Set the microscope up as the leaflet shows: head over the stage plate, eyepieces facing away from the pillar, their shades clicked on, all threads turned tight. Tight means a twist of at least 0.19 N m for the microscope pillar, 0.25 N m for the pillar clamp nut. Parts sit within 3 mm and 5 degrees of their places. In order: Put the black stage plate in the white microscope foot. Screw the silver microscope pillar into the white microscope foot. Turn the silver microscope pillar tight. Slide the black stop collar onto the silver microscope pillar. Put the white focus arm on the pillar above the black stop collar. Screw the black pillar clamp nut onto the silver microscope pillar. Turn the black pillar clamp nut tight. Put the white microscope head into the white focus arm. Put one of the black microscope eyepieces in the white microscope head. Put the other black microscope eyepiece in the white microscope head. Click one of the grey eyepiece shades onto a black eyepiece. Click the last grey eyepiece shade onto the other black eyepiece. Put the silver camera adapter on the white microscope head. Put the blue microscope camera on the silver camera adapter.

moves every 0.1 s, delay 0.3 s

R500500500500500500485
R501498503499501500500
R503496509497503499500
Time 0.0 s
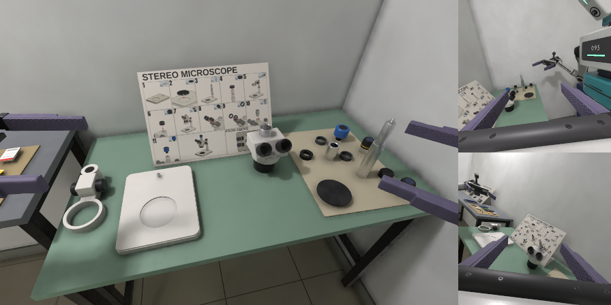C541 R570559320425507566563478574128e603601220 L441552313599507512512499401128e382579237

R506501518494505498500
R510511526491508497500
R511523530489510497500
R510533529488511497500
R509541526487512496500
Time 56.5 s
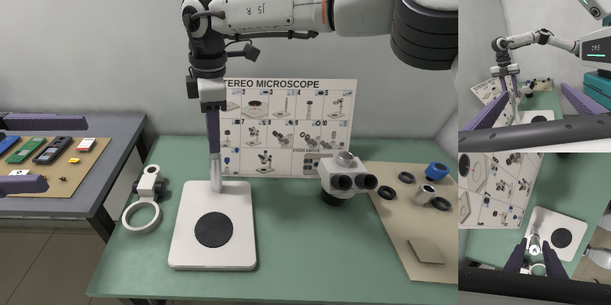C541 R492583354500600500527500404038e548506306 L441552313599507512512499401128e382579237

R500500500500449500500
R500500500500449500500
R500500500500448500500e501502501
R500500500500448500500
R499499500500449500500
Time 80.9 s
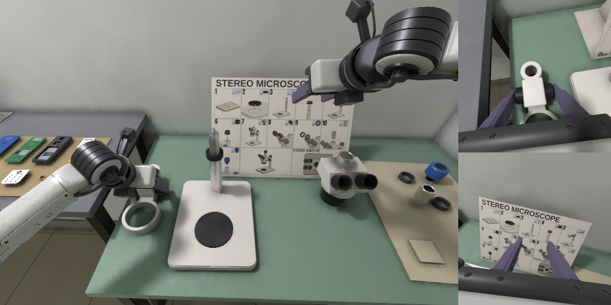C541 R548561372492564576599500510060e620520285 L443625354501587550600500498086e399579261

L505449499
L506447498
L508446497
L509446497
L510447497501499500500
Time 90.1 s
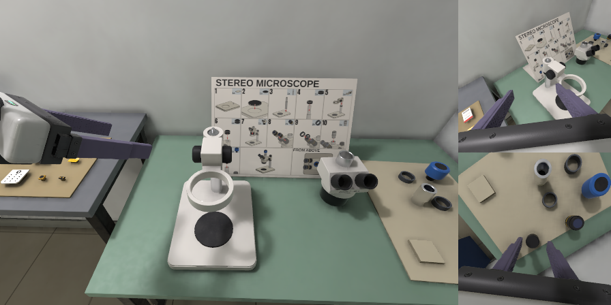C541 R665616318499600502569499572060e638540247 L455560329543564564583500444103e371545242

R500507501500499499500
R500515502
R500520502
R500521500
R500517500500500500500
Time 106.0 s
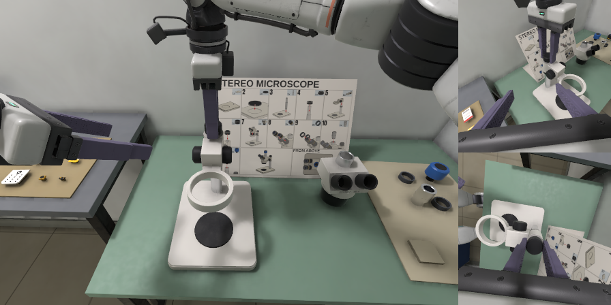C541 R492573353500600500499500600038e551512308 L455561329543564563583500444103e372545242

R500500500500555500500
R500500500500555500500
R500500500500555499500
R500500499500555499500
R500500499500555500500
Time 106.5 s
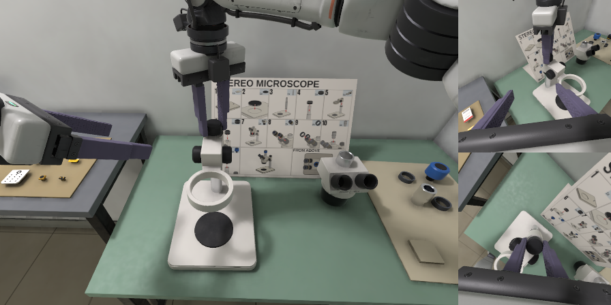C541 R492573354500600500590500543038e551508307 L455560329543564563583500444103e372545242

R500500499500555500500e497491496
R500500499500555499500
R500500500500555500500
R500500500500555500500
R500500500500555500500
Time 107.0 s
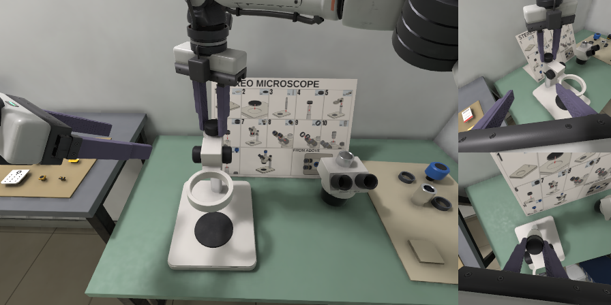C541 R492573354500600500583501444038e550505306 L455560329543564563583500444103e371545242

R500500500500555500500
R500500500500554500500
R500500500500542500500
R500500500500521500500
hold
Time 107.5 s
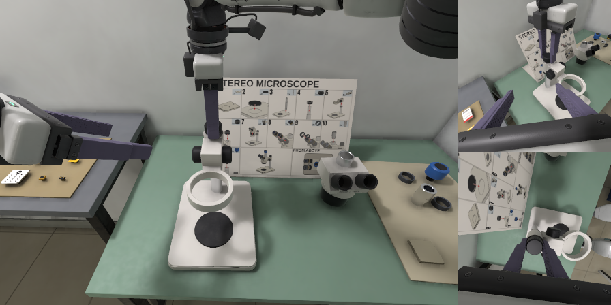C541 R492573354500600501494501400038e548502304 L455561329543564563583500444103e371545242

hold
R500500500500500500514
hold
hold
hold
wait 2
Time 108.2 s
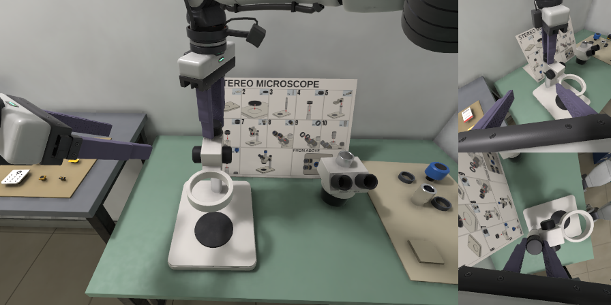C541 R492573354500600500457500410038e548501303 L455561329543564563583500444103e372545242

R500500500500496500500
R500500500500477500500
R500500500500456500500
R500501500500447500500e502504503
R500501500500445500500
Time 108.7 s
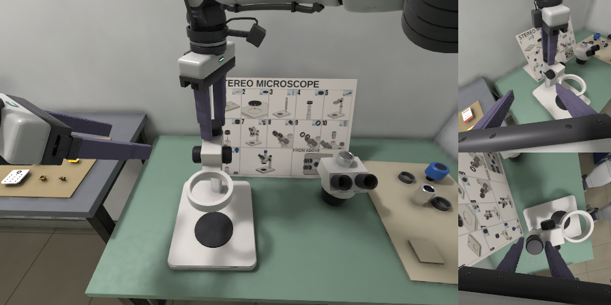C541 R492573354500600500459501409052e548501303 L455561329543564563583500444103e372545242

R500500500500445500500
R500500500500445500500
R500500500500445500500
R500499500500446500500
R500500500500446500500
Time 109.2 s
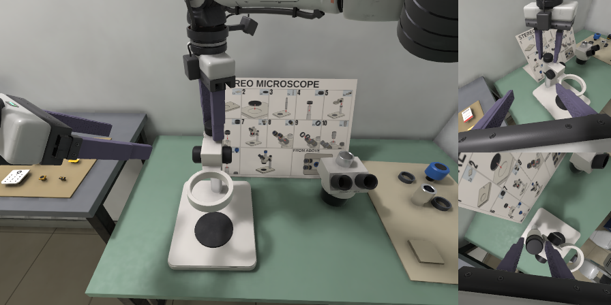C541 R492573353500600500550500413052e549504305 L455561329543564563583500444103e372545242

R500500500500445500500
R500500500500445500500
R500500500500445500500
R500500500500445500500e501502501
R500500500500445500500
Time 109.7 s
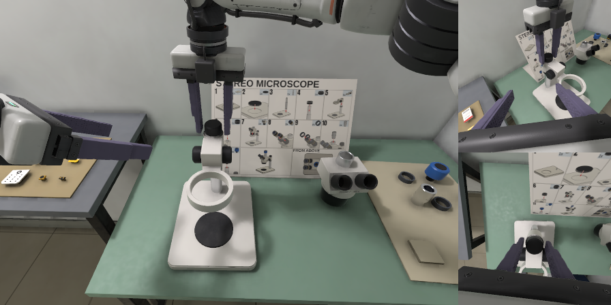C541 R492573353500600500599500488052e551508307 L455561329543564563583500444103e372545242

R500500500500445500500
R500500500500445500500
R500500500500446500500
R500500500500446500500
R500500500500445500500
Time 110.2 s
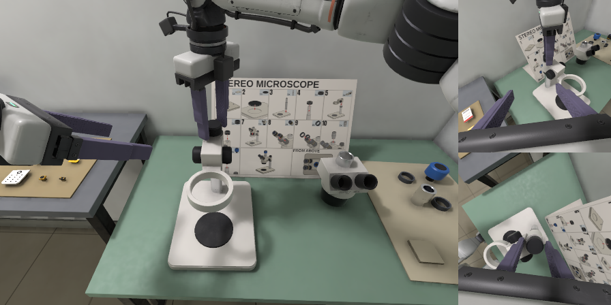C541 R492573353500600500552500585052e551510308 L455561329543564563583500444103e371545242

R500500500500445500500
R500500500500445500500
R500500500500445500500
R500500500500445499500e498501500
R500500500500445499500
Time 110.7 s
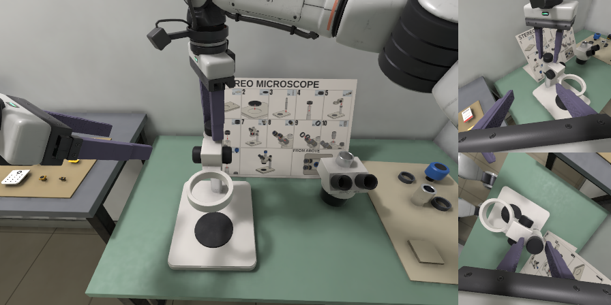C541 R492573353500600501454500589052e552513309 L455561329543564563583500444103e371545242

R500499500500445500500
R500500500500446500500
R500500500500446500500
R500500500500449500500
R500500500500468499500
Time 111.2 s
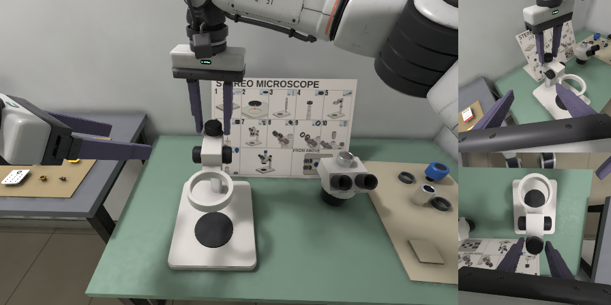C541 R492573353500600500400500505052e552515310 L455561329543564563583500444103e372545242

R500500500500488499500
hold
R500500500500501500460
R500500500500501500460
R500500500500500500460
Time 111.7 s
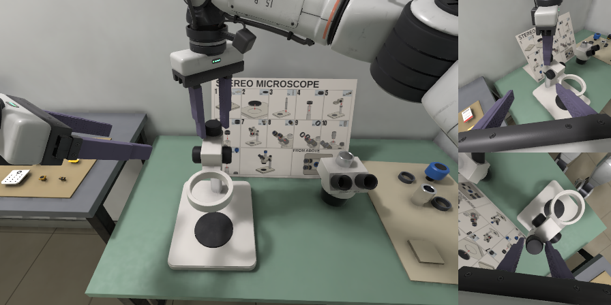C541 R492573353500600500421500439052e552516310 L455561329543564563583500444103e372545242

hold
hold
hold
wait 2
R500500500500500500461
hold
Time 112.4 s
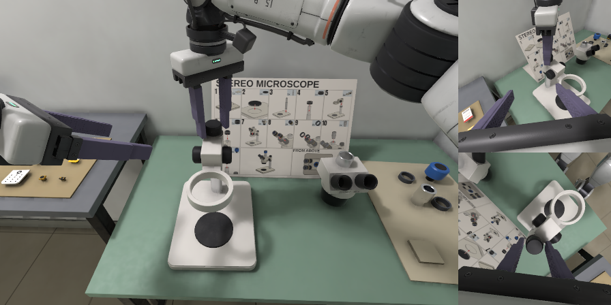C541 R492573353500600500420500440052e552516310 L455561329543564563583500444103e371545242

R500500500500504500500
R500500500500523500500
R500500500500544500500
R500500500500553500500e500494498
R500500500500554500500
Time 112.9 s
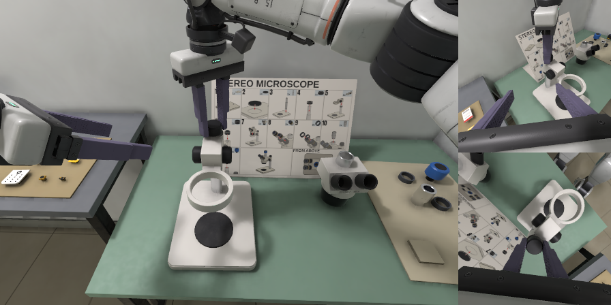C541 R492573353500600500416500445038e552516310 L455561329543564563583500444103e371545242

R500500500500555500500
R500500500500555500500
R500500500501555500500
R500500500501555500500
R500500500500555500500
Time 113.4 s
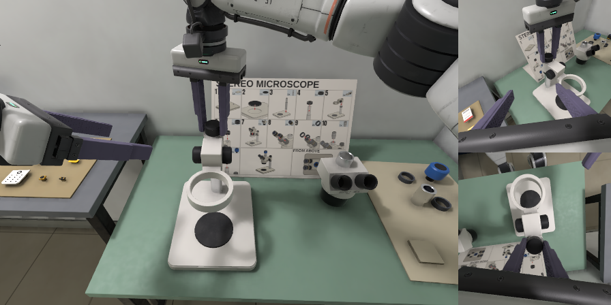C541 R492573353500600500408500540038e552514309 L455561329543564563583500444103e371545242

R501500500500555500500
R501500500501555500500e501493498
R501500500500555500500
R500500500500555500500
R500500500501555500500
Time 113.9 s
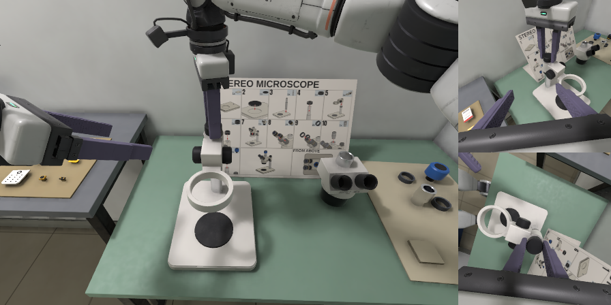C541 R492573353500600500488500599038e552513309 L455561329543564563583500444103e372545242

R501501500501555500500
R501501500500555500500
R501501500500555500500e497492497
R500501500500554499500
R500501499500554499500
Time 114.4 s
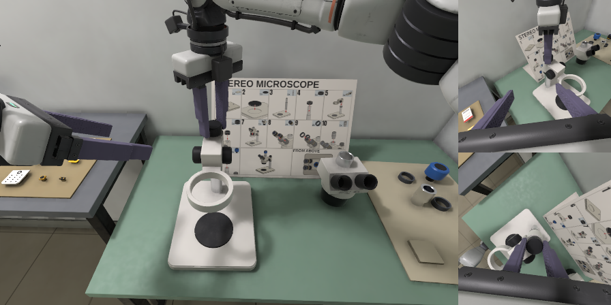C541 R492573354500600500579500561038e552510308 L455561329543564563583500444103e372545242

R500501499500555500500
R500501499500555500500
R500501499500555499500
R500501500500555500500
R500501500500555500500
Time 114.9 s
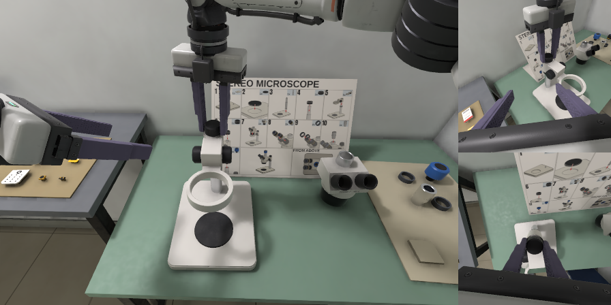C541 R492573354500600500593501463038e551506306 L455561329543564563583500444103e372545242

R500501500500555500500
R500501500500555500500
R500501500500555500500e494492495
R500501500500551500500
R500501500500532500500
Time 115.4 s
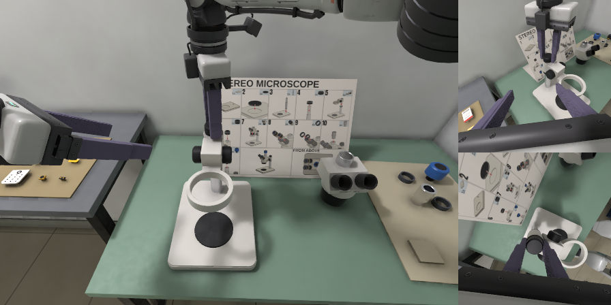C541 R492573354500600501526501403038e549503305 L455561329543564563583500444103e372545242

hold
hold
hold
R500501500500500500513
hold
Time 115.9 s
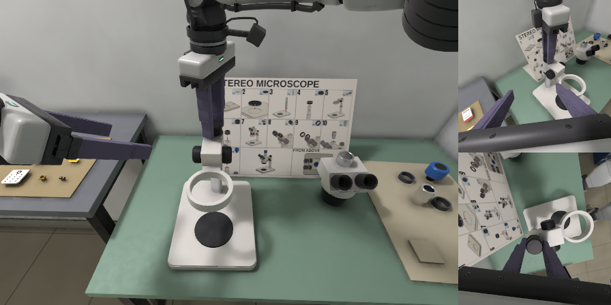C541 R492573354500600500458501409038e547501303 L455560329543564563583500444103e372545242

hold
hold
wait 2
R500499500500487500500
R500499500500465500500
R500500500500450500500
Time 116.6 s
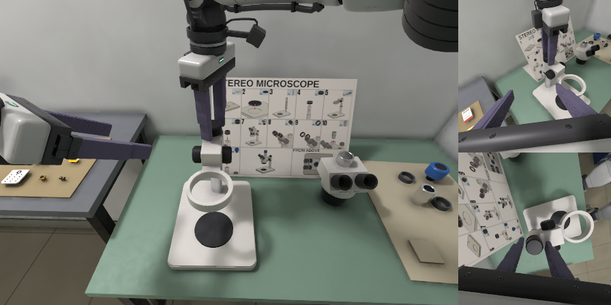C541 R492573353500600500457500409051e547501303 L455560329543564563583500444103e372545242

R500500500500446500500
R500500500500446500500
R500500501500445500500
R500500500500445500500
R500500500500445500500
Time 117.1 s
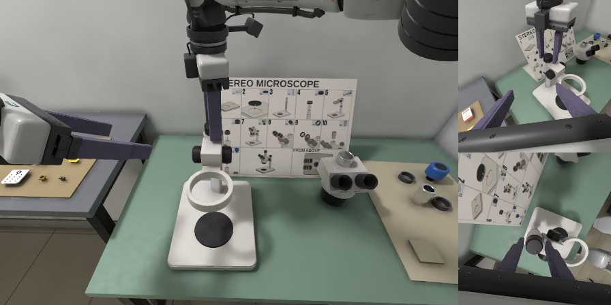C541 R492573353500600500531500405052e549503305 L455560329543564563583500444103e372545242

R500500500500445500500
R500500500500446500500e500503502
R500500500500446500500
R500500500500445500500
R500500500500445500500
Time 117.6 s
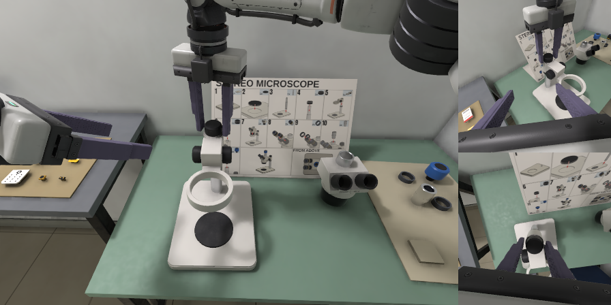C541 R492573354500600500598500478052e551507307 L455560329543564563583500444103e372545242

R500500500500445500500
R500500500500445500500
R500500500500446500500
R500500500500446500500
R500500500500445500500
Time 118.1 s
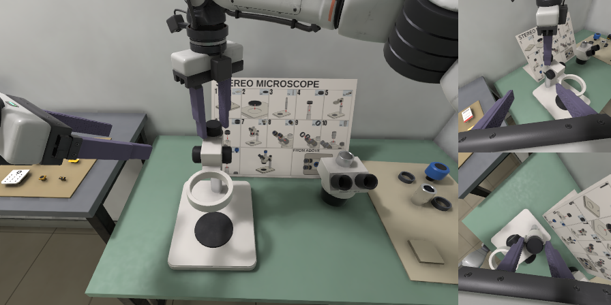C541 R492573353500600500568500573052e551510308 L455561329543564563583500444103e372545242

R500500500500445500500e500502501
R500500500500445500500
R500500500500445500500
R500500500500445500500
R500500500500446500500
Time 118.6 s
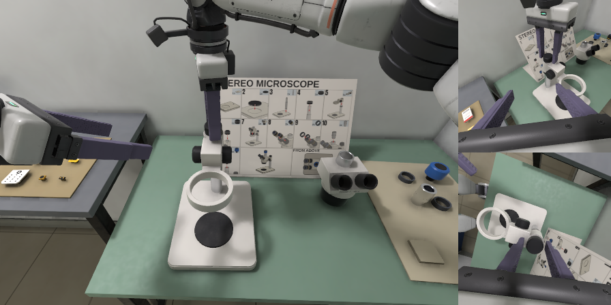C541 R492573353500600500473500596052e552512309 L455561329543564563583500444103e372545242

R500500500500446499500
R500500500500445499500
R500500500500445500500
R500500500500445500500
R500500500500445500500e498500501
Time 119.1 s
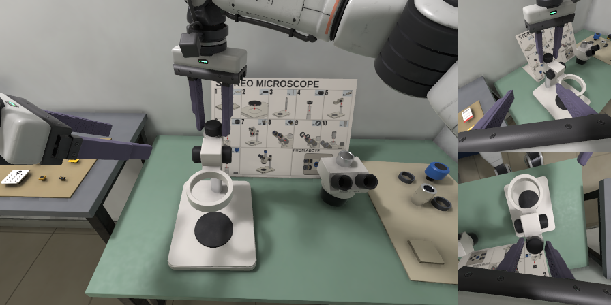C541 R492573353500600500407500536052e552514310 L455560329543564563583500444103e371545242

R499500500500458500500
R500500500500480500500
hold
R500500500
R500500500500500500460
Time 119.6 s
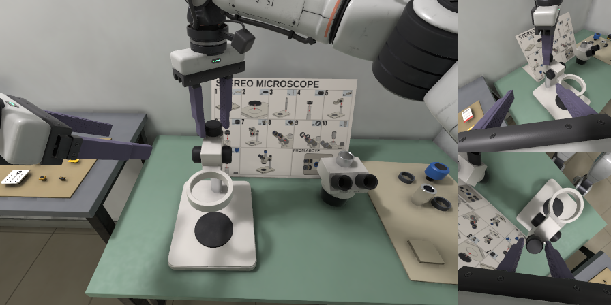C541 R492573354500600500419500441051e552516310 L455561329543564563583500444103e372545242

R500500500500500500460
R500500500500500500460
hold
R500500500500500500490
R500500500500500500490
R500500500500513500490
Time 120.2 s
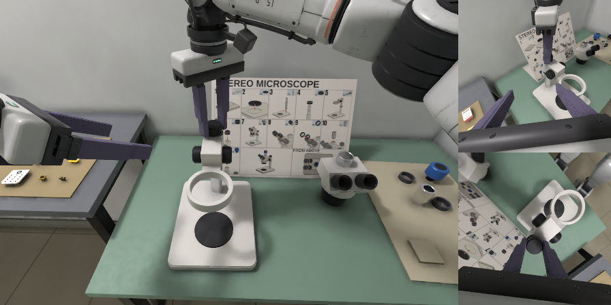C541 R492573354500600500420500440038e552516310 L455561329543564563583500444103e372545242

R500500500500535500500
R500500500500549500500
R500500500500554500500
R500500500500555500500
R500500500500555500500
R500500500500555500500
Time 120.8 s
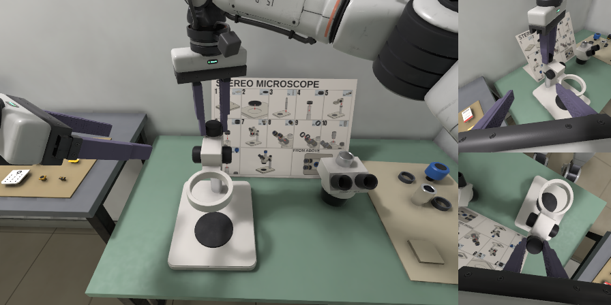C541 R492573353500600500405500470038e552515310 L455561329543564563583500444103e371545242

R500500500500555500500e499494498
R500500500500555500500
R500500500500555500500
R500500500500555500500
R500500500500555500500
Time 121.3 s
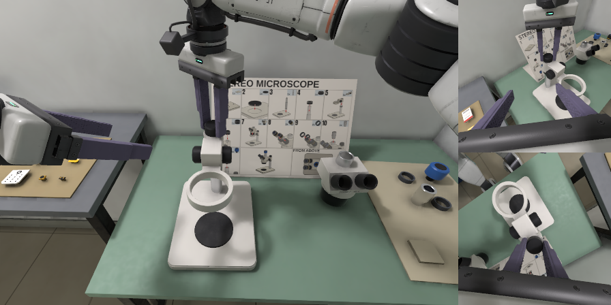C541 R492573354500600500433500574038e552513309 L455561329543564563583500444103e371545242

R500500500500555500500
R500500500500554500500
R500500500500554500500e499493497
R500500500500555500500
R500500500500555500500
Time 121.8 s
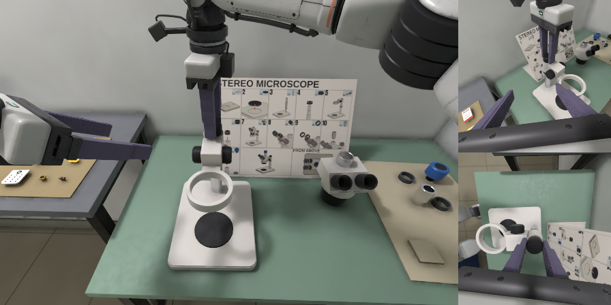C541 R492573354500600500529500596038e551511308 L455561329543564563583500444103e371545242

R500500500500555500500
R500500500500555500500
R500500500500555500500
R500500500500555500500
R500500500500555500500e498491495
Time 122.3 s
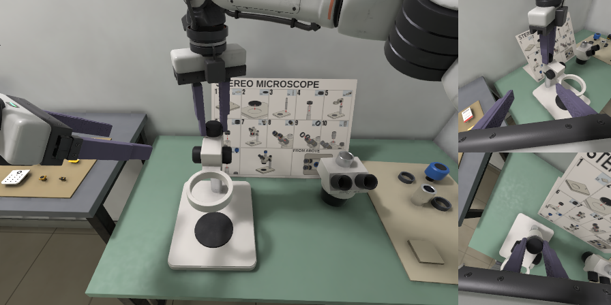C541 R492573354500600500594500534038e551509307 L455561329543564563583500444103e371545242

R500500500500555500500
R500500500500555500500
R500500500500555500500
R500500500500555500500
R500500500500555500500
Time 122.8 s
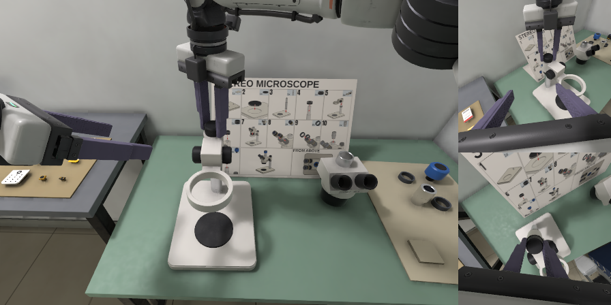C541 R492573354500600500570500429038e550505306 L455561329543564563583500444103e372545242

R500500500500554499500
R500500500500542499500
R500500500500521500500
hold
hold
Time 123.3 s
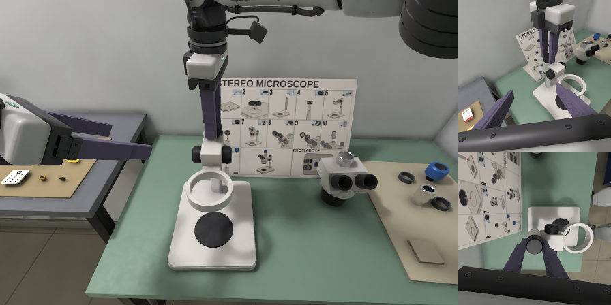C541 R492573354500600500475500403038e548502304 L455561329543564563583500444103e371545242

R500500500500500500514
hold
hold
hold
R500500500500496500500
R500500500500477500500
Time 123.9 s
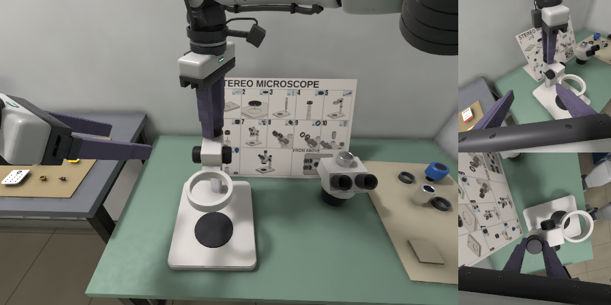C541 R492573354500600500457500410038e548501304 L455561329543564563583500444103e371545242

R500500500500457500500
R500500500500447500500
R500500500500446500500
R500500500500446500500
R500500500500445500500
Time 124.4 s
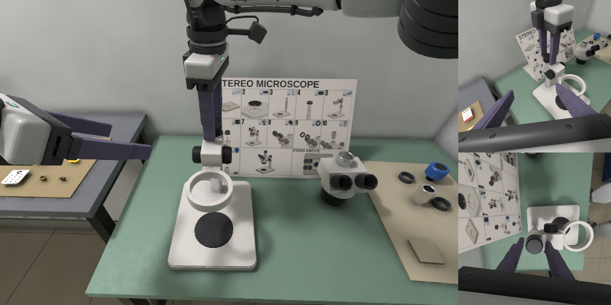C541 R492573353500600500490500401052e548503304 L455561329543564563583500444103e371545242

R500500500500445500500e502503501
R500500500500446500500
R500500500500446500500
R500500501500446500500
R500500501500445500500
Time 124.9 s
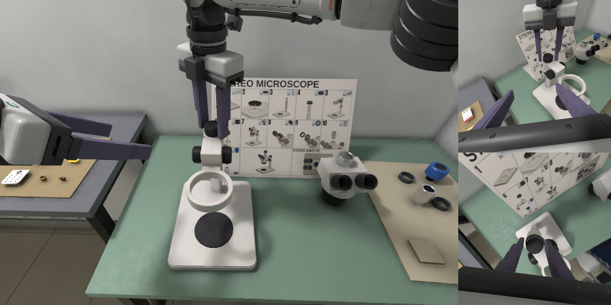C541 R492573353500600500573500432052e550506306 L455561329543564563583500444103e371545242

R500500500500445500500
R500500500500446500500
R500500500500446500500
R500500500500446500500
R500500500500446500500
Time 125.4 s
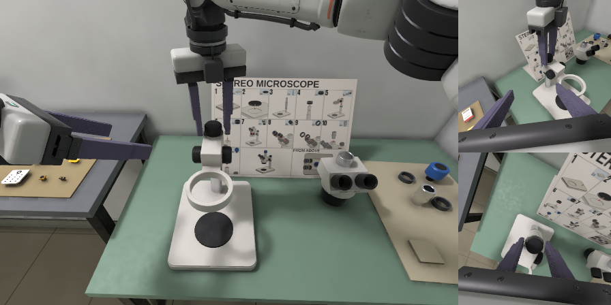C541 R492573354500600500593500538052e551509307 L455561329543564563583500444103e372545242

R500500500500445500500e501502501
R500500500500445500500
R500500500499446500500
R500500499499446500500
R500500500500445500500
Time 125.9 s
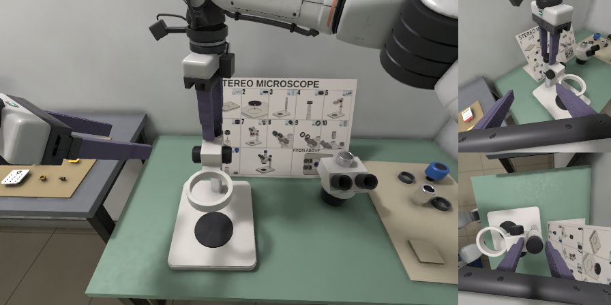C541 R492573354500600501526499597052e552511309 L455561329543564563583500444103e372545242

R500500500500446500500
R500500500500446500500
R500500500500445500500
R500500500500445500500
R500500500500450500500
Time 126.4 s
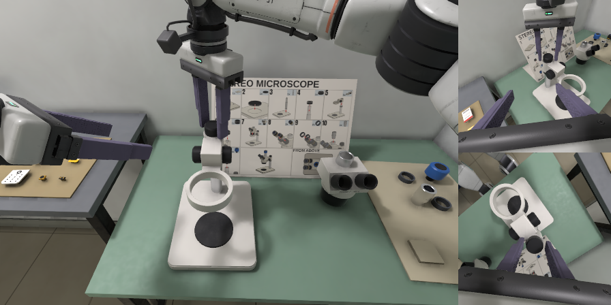C541 R492573354500600500424500565052e552514310 L455561329543564563583500444103e371545242

R500500500500469499500e500498498
R500500500500489499500
hold
R500500500500500500460
R500500500500500500460
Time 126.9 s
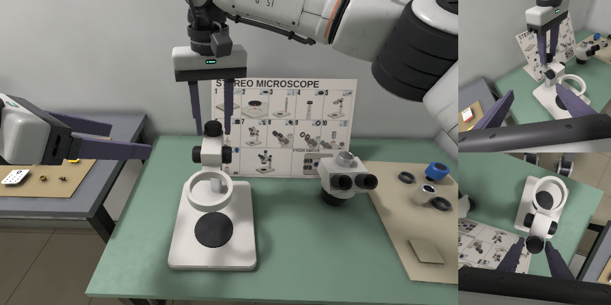C541 R492573354500600500402500482052e552515310 L455561329543564563583500444103e371545242

R500500500500500500460
hold
hold
R500500500500500500490
R500500500500504500490
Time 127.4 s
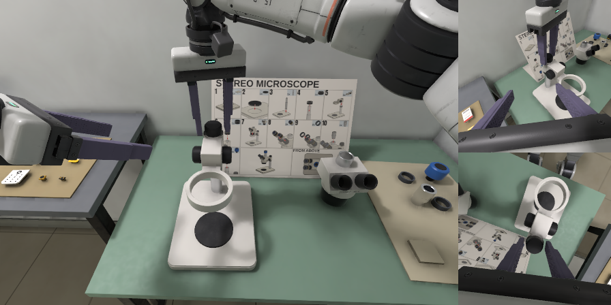C541 R492573354500600500402500480052e552515310 L455561329543564563583500444103e372545242

R500500500500523500490
R500500500500543500500
R500500500501553500500
R500500500501555500500
R500500500500554500500
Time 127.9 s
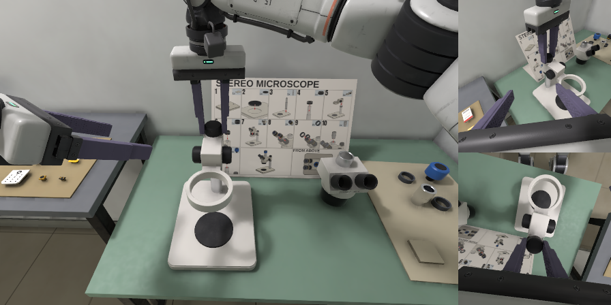C541 R492573354500600500400500495038e552515310 L455561329543564563583500444103e371545242

R500500500500554500500
R500500500501555500500
R500500500501555500500
R500500500501555500500e501494498
R500500500501554500500
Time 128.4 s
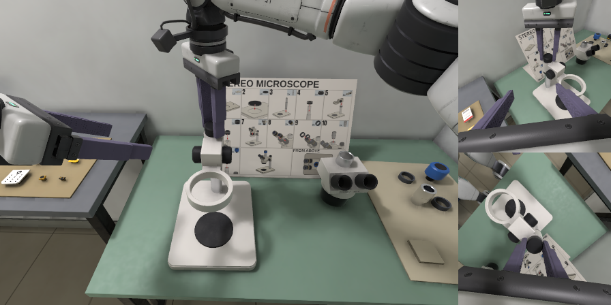C541 R492573353500600500451500587038e551514309 L455561329543564563583500444103e371545242

R500500500501554500500
R500500500501555500500
R500500500501555500500e499492497
R500500500501554500500
R500500500500554499500
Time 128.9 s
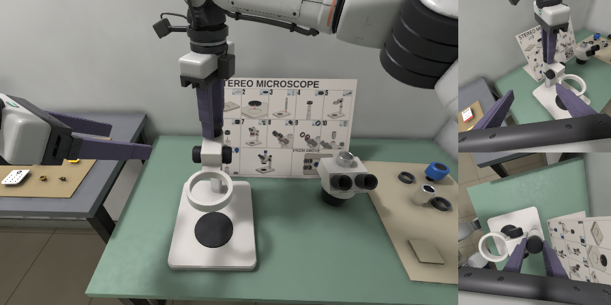C541 R492573353500600500540500592038e552511308 L455561329543564563583500444103e371545242

R500500500500555499500
R500500500500555499500
R500500500500555499500
R500500500500554499500
R500500500500554499500
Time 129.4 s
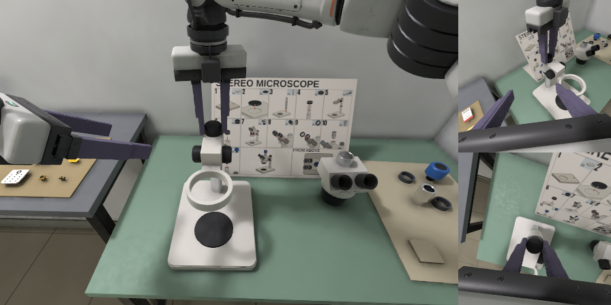C541 R492573354500600500599500513038e551508307 L455560329543564563583500444103e371545242

R500500500500555499500e495491495
R500500500500556499500
R500500500500556500500
R501500500500557500500
R501500500500557500500
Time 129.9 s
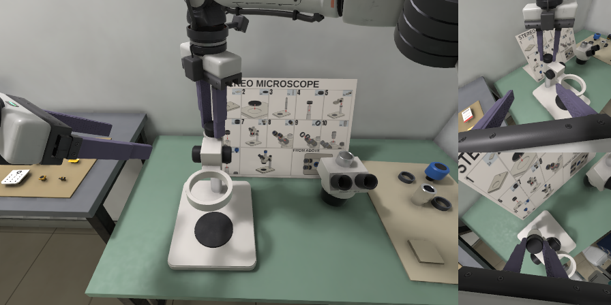C541 R492573354500600501563501423038e550505306 L455560329543564563583500444103e371545242

R500500500500553500500
R500500500500534500500
R501500500500514500500
hold
hold
